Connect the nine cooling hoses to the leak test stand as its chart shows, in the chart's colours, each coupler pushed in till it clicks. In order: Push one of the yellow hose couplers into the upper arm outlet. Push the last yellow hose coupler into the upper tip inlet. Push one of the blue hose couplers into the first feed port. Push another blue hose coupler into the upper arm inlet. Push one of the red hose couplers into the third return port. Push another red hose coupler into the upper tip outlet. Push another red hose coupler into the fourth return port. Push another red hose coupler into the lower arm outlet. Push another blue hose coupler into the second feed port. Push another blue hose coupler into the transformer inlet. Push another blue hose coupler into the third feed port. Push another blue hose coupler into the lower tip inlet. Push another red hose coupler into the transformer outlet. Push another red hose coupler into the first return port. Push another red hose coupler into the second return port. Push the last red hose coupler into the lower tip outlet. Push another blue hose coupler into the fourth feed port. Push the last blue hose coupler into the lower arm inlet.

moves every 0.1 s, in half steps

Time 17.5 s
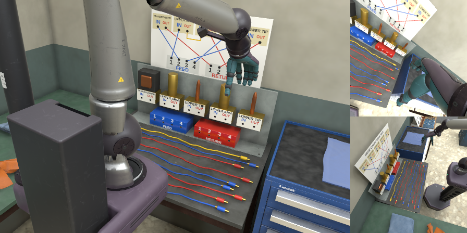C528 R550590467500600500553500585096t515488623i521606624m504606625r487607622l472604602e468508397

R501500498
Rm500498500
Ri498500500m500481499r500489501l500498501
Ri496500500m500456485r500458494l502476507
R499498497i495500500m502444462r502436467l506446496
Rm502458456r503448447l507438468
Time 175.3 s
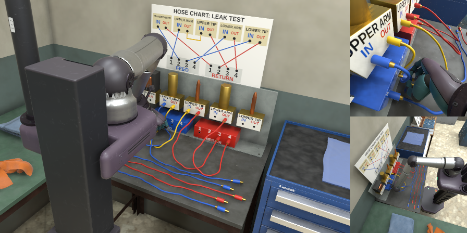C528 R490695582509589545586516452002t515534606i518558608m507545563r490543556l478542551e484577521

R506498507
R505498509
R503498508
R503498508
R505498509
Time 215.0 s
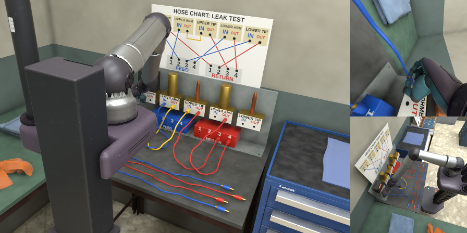C528 R461673607524581554408500540003t518534605i518558607m507545562r490543556l478542550e486559519

hold
hold
R506494502504498500500t502519489i505480485
R509492510510496495500t502520488i505479484
R514492514517492494500t502523487i505476483
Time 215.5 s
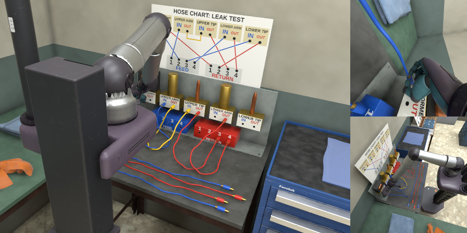C528 R461673608523580555408500539003t519534605i518558607m507545562r490543556l478542550e486559519

R515490517523492492500
R515490517523490492500
R515488517522490494500
R517488517515490495500
R517488517507490498500
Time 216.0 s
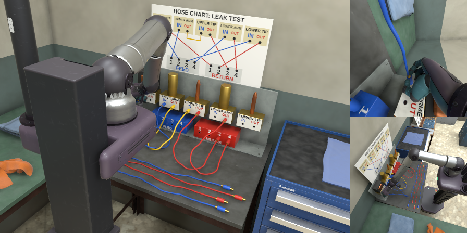C528 R462673609523572566406500533002t520534605i519558607m507545562r490543556l478542550e487561519

R517490517500492500500t501523486
R515490517495494502500
R513490516495498502500
R511492515492500503500
R511490515492502503500
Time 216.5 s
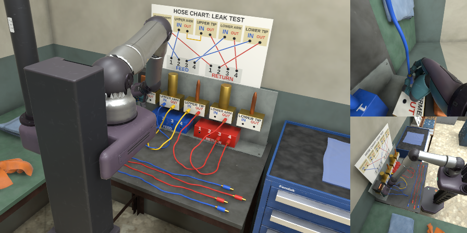C528 R463673610519574565404500529000t522536603i519558607m507545562r490543556l478542550e487562519

R513490516490502503500
R510492513
hold
hold
hold
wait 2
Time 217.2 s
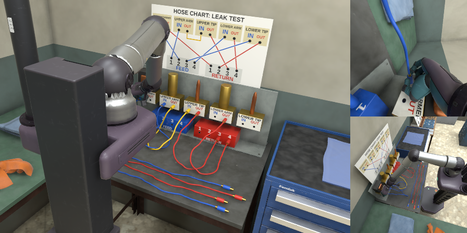C528 R463672611519576562404500529000t522536604i519558608m507545562r490543555l478542550e485561520

R503496499t499511495i502487493
R504494500497504501500t500500501i500499500
R502492494497506501500t500498500i500501500
R501492492497506501500t500496502i500503500
Rt498492501i499508499m500499503r500499502l500499502
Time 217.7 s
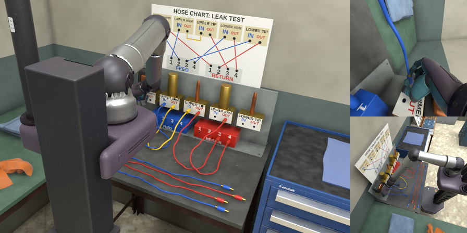C528 R463672610520576561405500531004t522534605i519561609m507545562r490543555l478542550e486560519

R499490491497504501500t496490502i499509499m500499506r500498506l501498506
R493478480499506504500t496494501i499507499r500499504l500498505
R485460466497510507500t497499501i499502500m500500506r500497504l500500507
R471444443493520517500t499501500i500499500m500500506r500499505l500499507
R462436423488532525500m500500505l501499504
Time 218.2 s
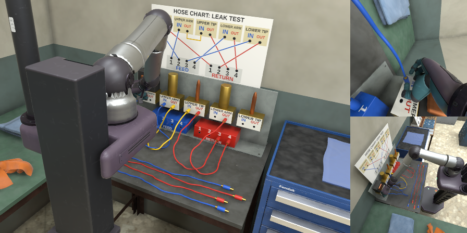C528 R462669608521578560406498535016t518526607i517569608m507544570r490540561l478540557e487554517

R454446411485542533500i500499500m500500503
R452462408483548538500r500501502l500500499
R454480411482550540500m500500501
R458490415482552540500r500500501
R459496417480554539500
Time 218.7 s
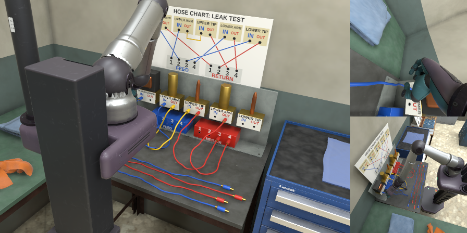C528 R451661590515588545424481563015t518526606i517568608m507544574r490540566l479539560e482541514

R461496418480554539500
R461498418481554542500
R461498418481554542500
R461500418481554542500
R461500420482554540500
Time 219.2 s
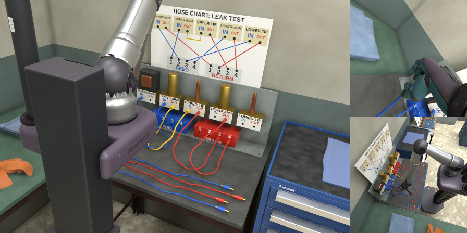C528 R443661574503595530458474587015t518526606i517568608m507544574r490540566l478539559e477536513

R459500417482552540500
R459500417482552540500
R461500418482552540500
R461502418481554542500
R461502418481554542500
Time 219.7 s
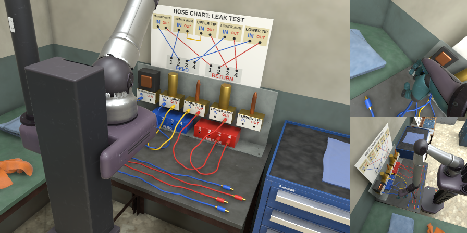C528 R434661558484597520498479598015t518526606i517568608m506544574r490540566l478539559e475535513

R462506416481552542500
R462516416482552540500
R464534421482550540500
R470572439484544535500
R480610458487534527500
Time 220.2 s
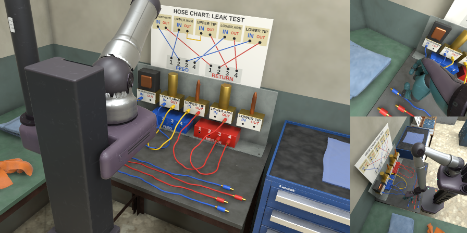C528 R426666543465592518535495593015t518526606i517568608m507544574r490540566l478539559e477544516

R491628479
R498626493
R503602499
R506576502
R504544501
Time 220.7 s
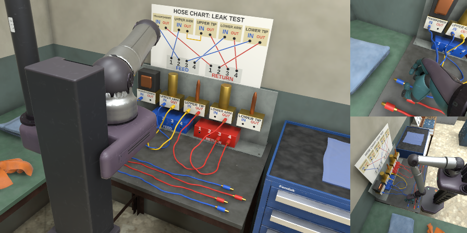C528 R425688542460590518544501590015t518526606i517568608m507544574r490540566l478539559e477567522

hold
R503508499
hold
hold
hold
hold
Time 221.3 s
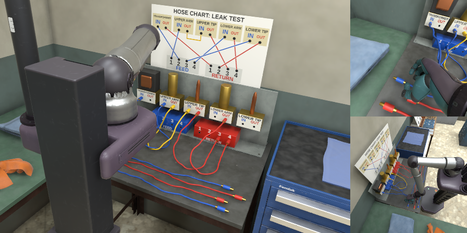C528 R425691542460590518544501590015t518526606i517568608m507544574r490540566l478539559e477570523

R493512502500506500500
R484528507502510501500
R477548510502514501500
R476558512503514499500
R482556508503512499500
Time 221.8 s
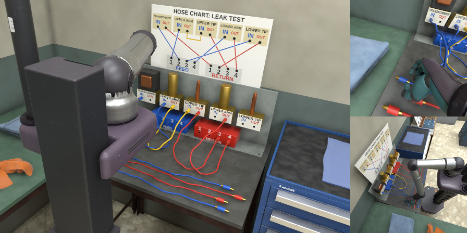C528 R422697544461590521549501587015t518526606i517568608m507544574r490540566l478539559e473576524

R488546504
hold
R498514499500502500500
hold
hold
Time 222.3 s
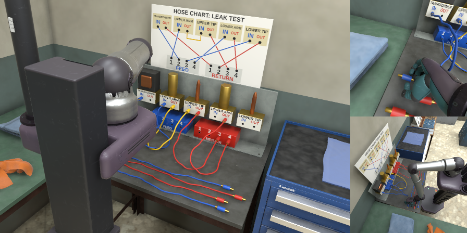C528 R421703545462590523552500586015t518526606i517568608m507544574r490540566l478539559e470583524

hold
Rt500505500i501495500
hold
Ri501495500
Ri500495500
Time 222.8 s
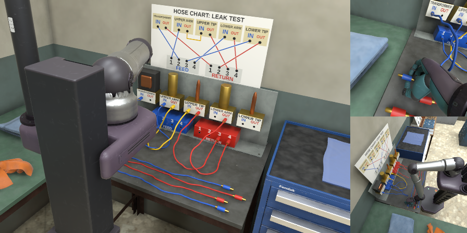C528 R421703545462590523552500586009t518530606i518564608m507544574r490540566l478539559e470583524

Rt500501500i500495500
Rt500501500i500495500
Rt500502500i500501500
Rt500506497i501493497m500500499r500500499l500500499
Rt502514493i503486492m500500497r500500497l501500497
